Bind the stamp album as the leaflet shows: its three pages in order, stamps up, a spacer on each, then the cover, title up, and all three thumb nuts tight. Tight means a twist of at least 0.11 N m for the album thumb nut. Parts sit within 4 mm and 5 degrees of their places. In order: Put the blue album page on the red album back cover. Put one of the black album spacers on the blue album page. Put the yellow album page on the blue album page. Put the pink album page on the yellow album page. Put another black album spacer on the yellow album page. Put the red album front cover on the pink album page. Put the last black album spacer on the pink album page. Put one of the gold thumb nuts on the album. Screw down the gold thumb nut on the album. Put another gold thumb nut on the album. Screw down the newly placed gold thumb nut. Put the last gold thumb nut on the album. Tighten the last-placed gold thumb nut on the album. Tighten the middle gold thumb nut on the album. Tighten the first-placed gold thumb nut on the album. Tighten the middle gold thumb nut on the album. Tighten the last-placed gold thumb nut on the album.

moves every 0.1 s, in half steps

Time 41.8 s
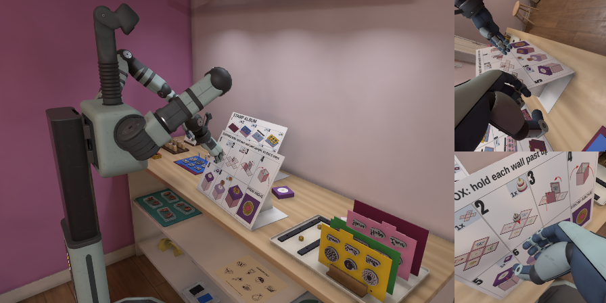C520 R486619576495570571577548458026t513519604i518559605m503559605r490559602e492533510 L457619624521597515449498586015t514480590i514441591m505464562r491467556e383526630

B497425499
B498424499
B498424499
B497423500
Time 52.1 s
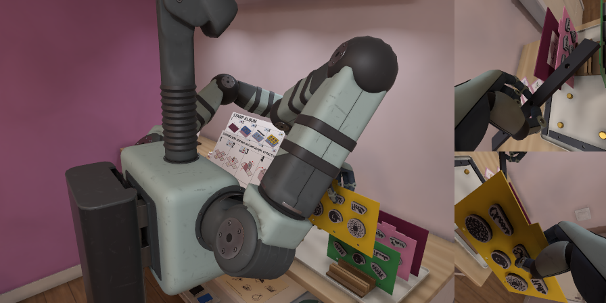C520 R566592428518597482579497561003t514529604i518544606m505545604r489544602e546509367 L582612497491600498400491501008t515475590i515447592m505463553r491464547e496536493

L508424473506440496500
L503426469507440494500
L499430470505442493500
L496438471505444491500
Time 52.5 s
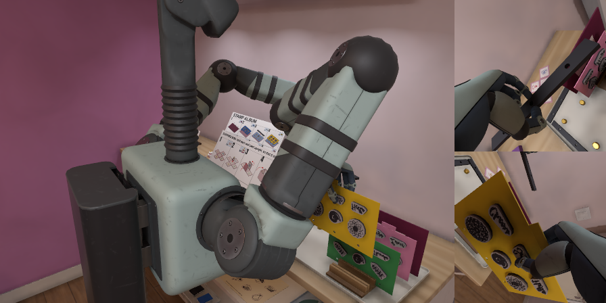C520 R566592428518597482579497561003t514529604i518544606m505545604r489544602e545509367 L584597492496600498409496459008t515475590i515447592m505463553r491464547e496526484

L495448474505452493500
L495462479502464494500
L496476488501478496500
hold
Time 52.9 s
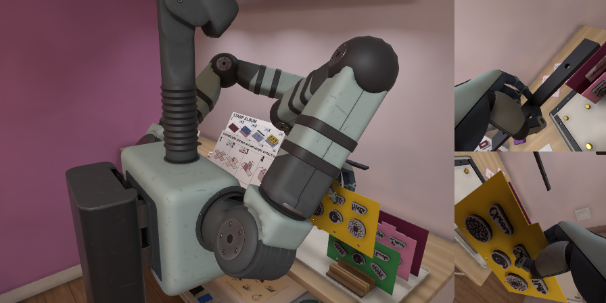C520 R566592428518597482579497561003t514529604i518544606m505545604r489544602e545509367 L583590488500600500421500439008t515475590i515447592m505463553r491464547e497521475

hold
L496498500500500500500t502490496i501510495r500499500
L496498499
hold
